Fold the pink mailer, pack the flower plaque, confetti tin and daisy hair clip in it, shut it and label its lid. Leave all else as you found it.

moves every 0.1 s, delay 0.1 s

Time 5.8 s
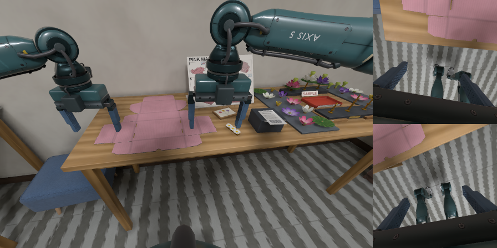C537 R521554320500600501600500502110e593509296 L438562328499600500600501503110e387519274

hold
R500498500 L500498500
R500492500e500492500 L500492500e500492500
R500485500e500484500 L500485500e500484500
R500479500e500480500 L500479500e500480500
R500475500e499478500 L500475500e501479500
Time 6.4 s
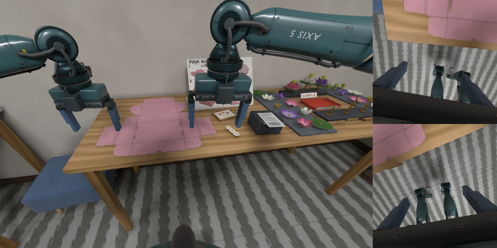C537 R521553320500600501600500502110e593510296 L438562328499600500600501503110e387520274

R500475500e499478500 L500475500e501478500
R500479500e500480500 L500479500e500479500
R500482500e500480500 L500482500e500480500
R500481500e500480500 L500481500e500480500
R500480500e500480500 L500480500e500481500
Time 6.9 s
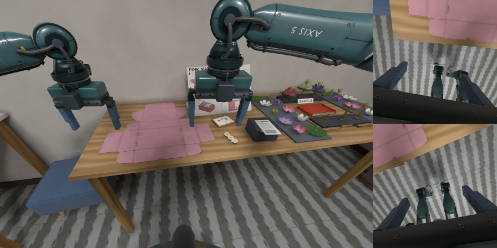C537 R521552320500600501600500502110e592510296 L438561328499600500600501503110e387519274

R500481500e500481500 L500480500e500481500
R500482500e500482500 L500482500e500481500
R500482500e500482500 L500482500e500481500
R500484500e500482500 L500484500e500482500
R500489500e501484501 L500489500e499485500
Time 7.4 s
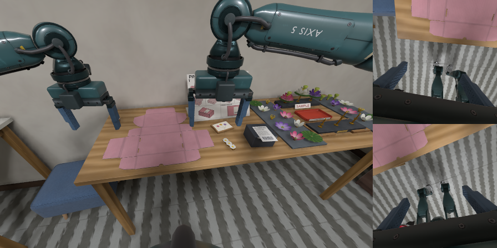C537 R521552320500600501600500502110e592510296 L438560328499600500600501503110e387519274

hold
hold
R500500500
hold
hold
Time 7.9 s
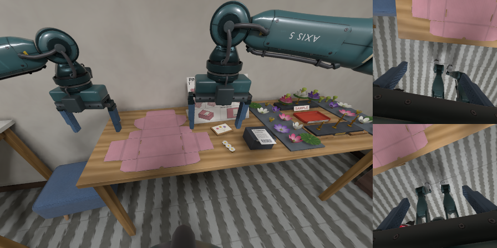C537 R521554320500600501600500502110e593510296 L438563328499600500600501503110e386519274

B501500501
B509503504
B521508510
B535512516
B546516521
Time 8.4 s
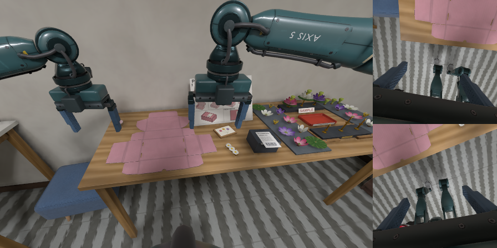C537 R521554320499600501600501502110e594510295 L438562328499600501600501503110e387519274

B552519524
B554520526
B553519525
B547517522
B537513517
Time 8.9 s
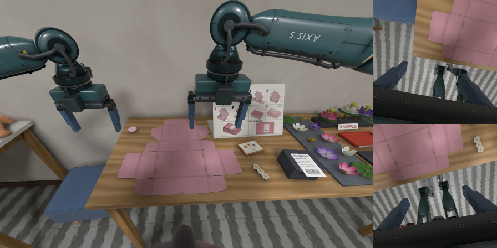C537 R521554320500600501600500502110e594509293 L438562328499600500600501503110e388519272

B525509512
B511504506
hold
hold
hold
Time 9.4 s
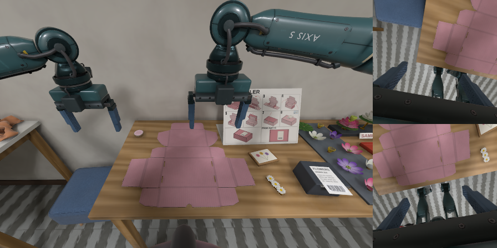C537 R521554320500600500600500502110e592509297 L438562328499600500600501503110e386519274

hold
hold
hold
R511509506494513507460 L504515502495487491460
R521518513487527513460 L507529506491475482460
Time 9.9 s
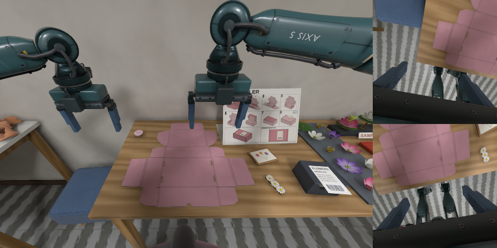C537 R522554320498600500600502500110e593509297 L439563328501600500600499505110e387519274

R525522516484532516460 L509533509489469479460
R522521513484533517460 L510530508488467479460
R520519511484534517460 L511528509488466480460
R518518511484533516460e529522481 L511525511488466480460e493517493
R515518511483533516460e526520480 L512521513487466481460e494514492
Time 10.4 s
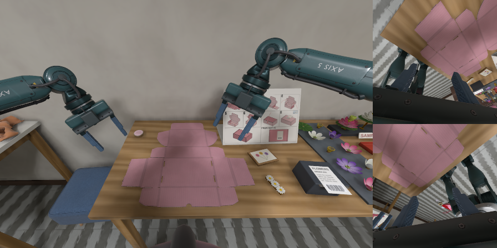C537 R534565328461590482576521438067e610525290 L444580333543590492571471564069e382531272

R512517511483533517460e524522479 L511519514486466482460
R511515512483533517460e521520479 L511517515486467482460
R510513514483533516460 L510514517485467482460
R508512515482533515465 L509512519484466482463
R507510515482532516500 L508511520484466483500
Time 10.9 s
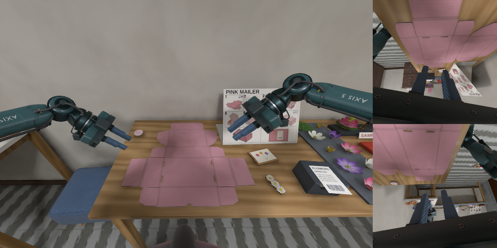C537 R540573335426567492517507402022e623535279 L450590341572569508507481598024e380539269

R507510516481532516500 L507511520484467483500
R507510518480532516500 L506510520483468483500
R507510520480531516500 L505510521482468483500e500505499
R507511521480531515500 L504510521481468483500e501503501
R507512521479531515500 L502511519481468484500e502503503
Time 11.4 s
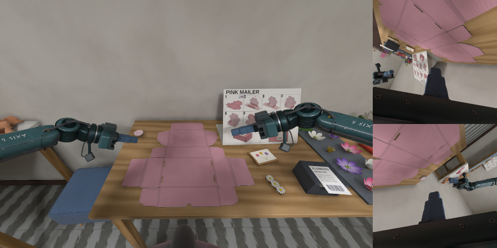C537 R544579346413544521462466414000e629543270 L453596353577551537447521582000e379545268

R507513520478530515500 L500513518481469484500e503501505
R508515520478530515500 L500513518480469483500
R508517520477530515500 L500514517480468483500
R508520519476530514500 L499515514480468484500
R507521518476530514500 L498517512479469484500
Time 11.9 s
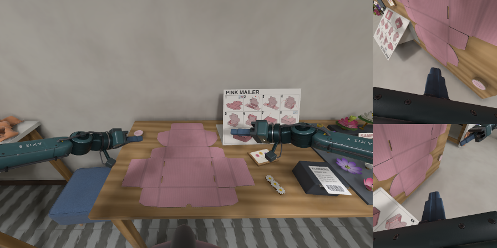C537 R548588357423536553443424469000e630545267 L454604362562547562427564525000e381544271

R507523517476530513500 L497518510479469485500
R508526515476530512500 L498519508479468486500
R507526512476531512500 L498519505479468486500
R506528510475531511500e480479527 L497519503479468487500e521490520
R506528509476531510500 L498518502479467487500e517499516
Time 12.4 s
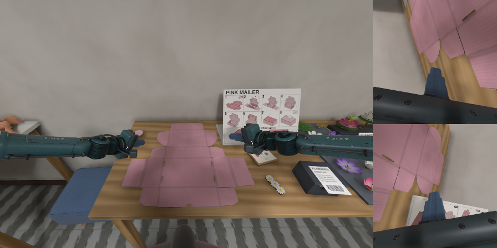C537 R551601365449550570466414537000e624536277 L453613367536560571455578457000e390536283

R506528507476532510500e478492524 L499518501480466488500e512509513
R504526505477533509500e481502521 L500516499480466489500e515509512
R503525503478533508500e482512518 L500514498481466489500e517504516
R503523501478533509500e484516515 L500511499482465489500e520500516
R502519501478534509500e482513516 L500508500483465489500
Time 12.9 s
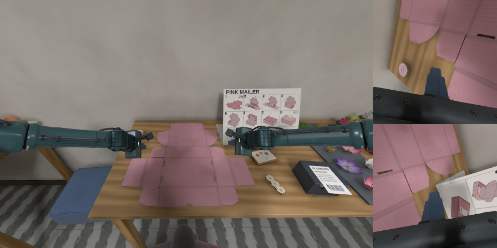C537 R554616368481575564518439577000e613535289 L452622367509580560515558420000e399538291

R501515501479535508500e478507519 L501506499484464490500
R500511501481535507500e476504518 L501504499484464490500
R500508500482535508500e477503516 L501502500484464490500
R501506499482535508500 L501501500484464490500
R500503499482535508500 L501499500484464490500
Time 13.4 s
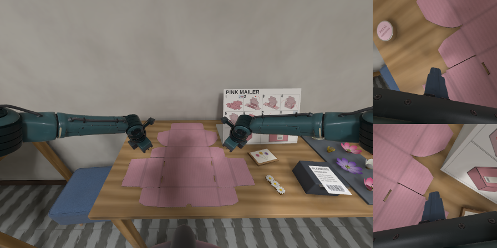C537 R555623368502593536574475562000e602539298 L452624367494594532576525440000e410540298

R500502498482535509500 L501499499485465490500
R500501498484530508500 L501500499487470491500
R500500498488523506500 L500501499490477493500
R500500499493513503500 L500500499494487496500
R501499500498504501500
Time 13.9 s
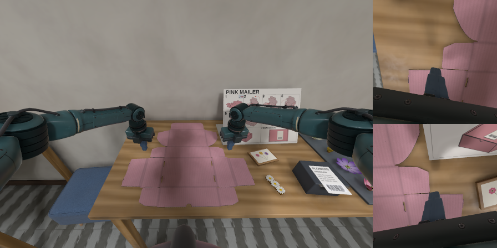C537 R555624367500600506599499517000e592544303 L452624367500600506599501487000e417545301

R501500500
hold
R500502500 L499502501
R501512502498498500500 L500511504498502500500
R502522505496497500500 L501521507496504500500
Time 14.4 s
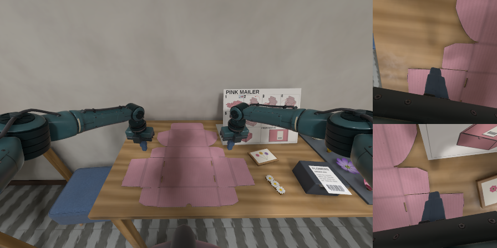C537 R555624368500600505599500516000e591545303 L452625367500600505599500488000e418546301

R502526507496497500500e478517506 L502526507496504500500
R502524506496497499500 L501524506496503500500
R501519502 L501518503
R500514500 L501513501
R500506500 L500507500
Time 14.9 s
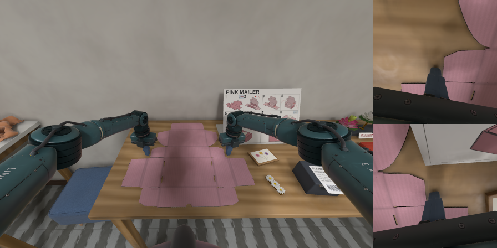C537 R556636370500600498598500521000e581554306 L453637370500600498598499483000e430556304

R500506500
hold
hold
R496504500 L504503500
R492502500 L507502500
R490502500 L509501500
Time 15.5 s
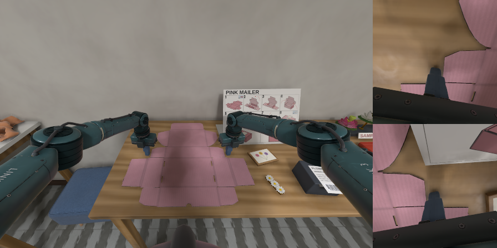C537 R556636370501600499598500520000e581554306 L453637370500600499599500483000e431556304

R491501500 L509501499
R493500500 L506499499
R494498499 L504497499
R494496496503499502500 L503496497502501500500e490490499
R495496492506499502500 L503496491505501499500
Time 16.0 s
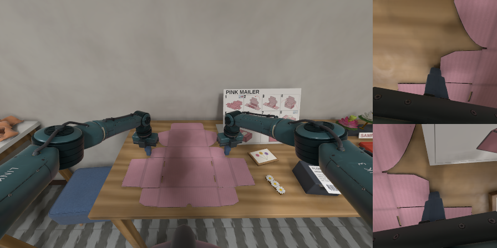C537 R554636370502600498598499520000e580554306 L455636369499600499599500483000e431556304

R494495485508500501500 L503495484508500499500
R493495479510500501500e532481490 L502495479511500499500
R493494477512499502500 L502495476512500499500
R493494476513499502500 L502495476513500499500
R494494481515500501500 L503495482515500499500
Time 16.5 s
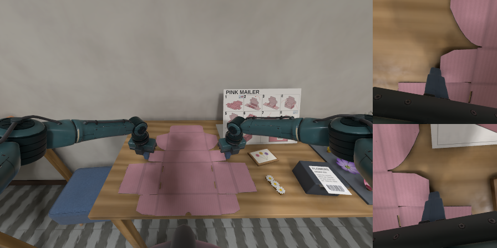C537 R553634361501599515598496520000e595546301 L454634361498599515598504483000e414547299

R493494487515501503500 L504494487516499497500e479489489
R492495492511508511500 L506494492511492490500e480495488
R492495495506514519500e520503486 L508495496506486481500e478504485
R490494498501513526500e522504483 L511495498502487474500e475508481
R489494498498509529500 L512494498499491471500e477509481
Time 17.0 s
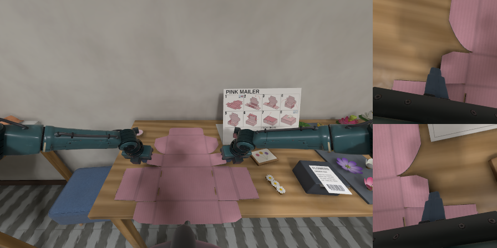C537 R551631355492593537600505507000e607543294 L455631356507593537600494496000e401544292

R487493499497502526500 L514493499496498474500
R486493501496497520500 L516493500496504480500
R488496501498496512500 L513496500498504488500
L504499501
R498499500500500501500 L501499500
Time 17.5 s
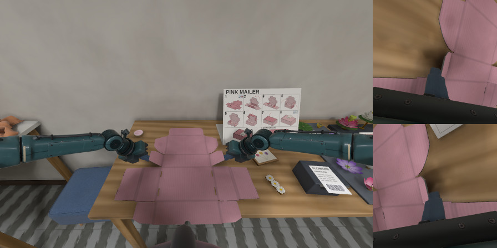C537 R547628355459585532590543501000e615547288 L460628355540585534590457501000e394548286

hold
hold
R494497500497498501500 L507497501496502499500
R487495501493497502500 L513495502493503498500
R484496504492496501500 L517495504492504498500
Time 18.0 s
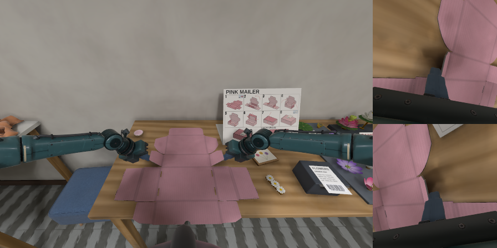C537 R545627356457585530590544502000e614547288 L461627356541586531590456501000e395548286

R483497505492496500500 L517496504492504499500
R483499503493496500500 L516498503493504500500
R484501500494497500500 L516501501494504500500
R485501500494498498500 L515501500495503502500
R485500500495498496500 L514501500496502504500
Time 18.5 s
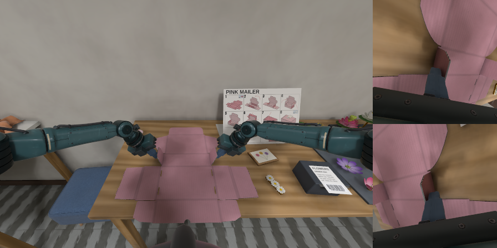C537 R536626357455588514589545502000e606549295 L470626357545588516589455501000e403550293

R484501501497498495500 L515501501497501505500e519494512
R485502500498499494500 L515502500497501506500
R485504500499500494500 L515504500499500506500
R485507500500500495500 L515507500500500505500
R487509500500500496500 L513509501500500504500
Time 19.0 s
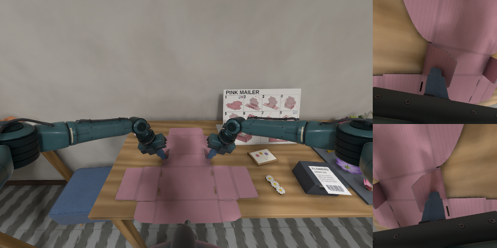C537 R528628357464593508593536501000e596549301 L478628357536593509593464501000e413549299

R489510500500500496500 L511510500500500504500
R492509500e490500504 L507510500500500503500
R495508500e493500503 L504508500
R498506500e498502500 L502506500
R499504500 L501504500
